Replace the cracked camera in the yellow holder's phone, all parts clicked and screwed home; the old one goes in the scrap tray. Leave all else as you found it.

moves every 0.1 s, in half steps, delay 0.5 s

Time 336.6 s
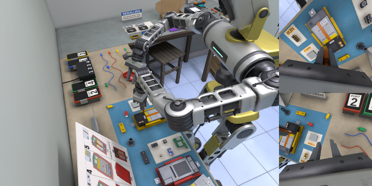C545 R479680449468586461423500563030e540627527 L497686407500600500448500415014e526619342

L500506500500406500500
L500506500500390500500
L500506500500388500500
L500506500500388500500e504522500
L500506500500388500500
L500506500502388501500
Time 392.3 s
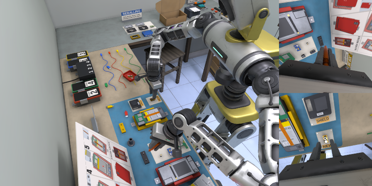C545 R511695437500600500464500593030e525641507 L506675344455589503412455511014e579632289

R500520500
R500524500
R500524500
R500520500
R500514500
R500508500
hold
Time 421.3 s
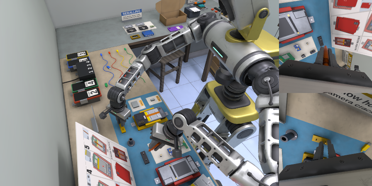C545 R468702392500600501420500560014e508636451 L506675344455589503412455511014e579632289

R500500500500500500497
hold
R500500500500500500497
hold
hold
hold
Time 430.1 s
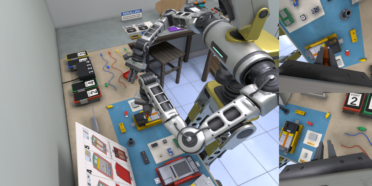C545 R479681449468586461423500563014e539623528 L502684394500600500404500528014e537642332

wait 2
L500504500
L500506500
L500508500
L500506500
L500504500
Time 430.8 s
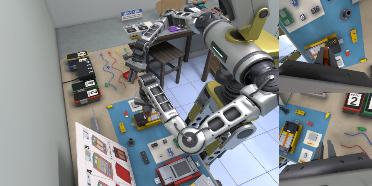C545 R479681449468587461423500563014e539623528 L502684394500600500404500528014e537642332

hold
L501504498
L501506498
L500506500
hold
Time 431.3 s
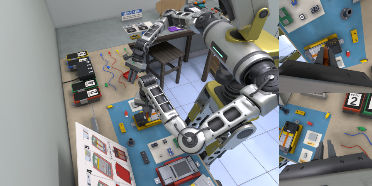C545 R479681449468587461423500563014e539623528 L502686394500600500404500528014e538643332

hold
hold
hold
L500506500500546500500
L500506500500594500500
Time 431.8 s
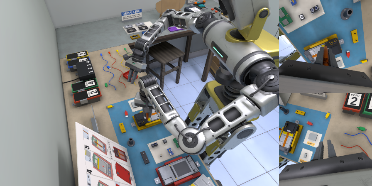C545 R479681449468587461423500563014e539623528 L502686394500600500404500528014e538643332

L500506500500610500500
L500506500500610500500
L500506500500610500500
L500506500500610500500
L500506500500612500500
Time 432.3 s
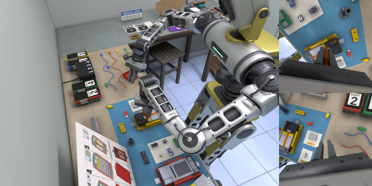C545 R479681449468587461423500563014e539623528 L502686394500600500409500541014e537642332

L500506500502612501500
L500506500502610501500
L500506500500610500500
L500506500500612500500
L500506500500612500500
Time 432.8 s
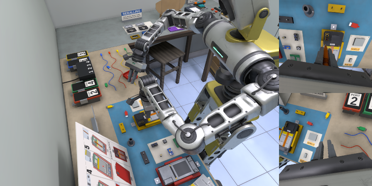C545 R479681449468587461423500563014e539623528 L502686394500600500489500599014e534635330

L500506500500612500500
L500506500500610500500
L500506500500610500500
L500506500500612500500
L500506500500612500500
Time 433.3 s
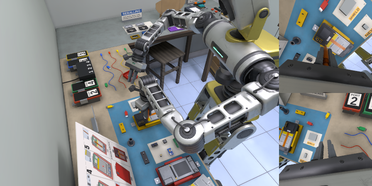C545 R479681449468587461423500563014e539623528 L502686394500600500580500560014e532629328

L500506500500610500500
L500506500500610500500
L500506500500612500500
L499506502500612500500
L500506500500612500500
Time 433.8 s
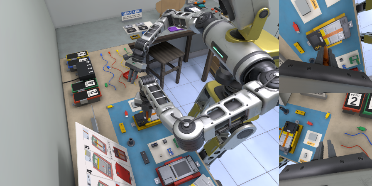C545 R479681449468587461423500563014e539623528 L502686394500600500592500461014e531624328

L500506500500612500500
L500504500500604500500
L500502500500564500500
L500498500500516500500
L500496500499458502500
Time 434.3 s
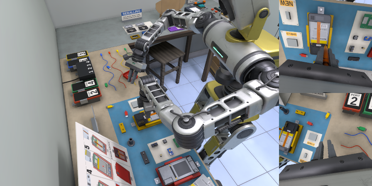C545 R479681449468587461423500563014e539623528 L502686394500600500513500401014e530620328

L500496500499412502500
L500498500500394500500
L500500500501392498500
L500500500500392500500
L500500500500390500500
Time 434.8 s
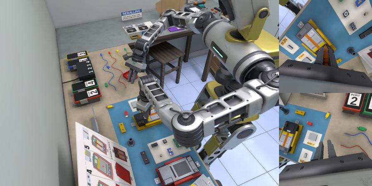C545 R479681449468587461423500563014e539623528 L502686394500600500447501415014e529618328

L500500500500390500500
L500500500500390500500
L500500500500390500500
L500500500500390500500
L500500500500392500500
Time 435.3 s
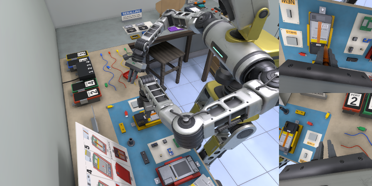C545 R479681449468587461423500563014e539623528 L502686394500600500537500407014e530620328

L500500500500392500500
L500500500500390500500e506522501
L502500501500390500500
L502500501500390500500
L500502500500390500500
